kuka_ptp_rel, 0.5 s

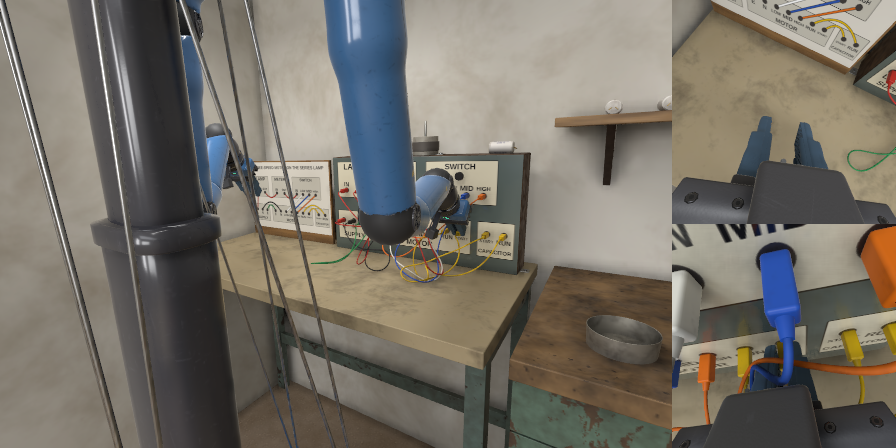R joints -8 7 91 -8 -51 10, 643 -157 117, 75 0 -66, 0 -100 0, 12. L joints 39 -11 137 14 -86 -18, 410 418 234, 64 20 -74, 30 -95 0, 27. Torso joints 741. Base. Camera -367 -492 373, 78 59 -22, 59 -80 -5

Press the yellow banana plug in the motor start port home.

R: PTP_REL {A1 -0.32, A2 -2.17, A3 2.91, A4 -0.33, A5 -0.44, A6 0.38}
R: GRIP(0.1)
L: PTP_REL {A1 0.42, A2 -0.27, A3 0.36, A4 0.35, A5 -0.06, A6 -0.28}
SET_base({forward 1.4, left -0.1, turn_left 0.06})
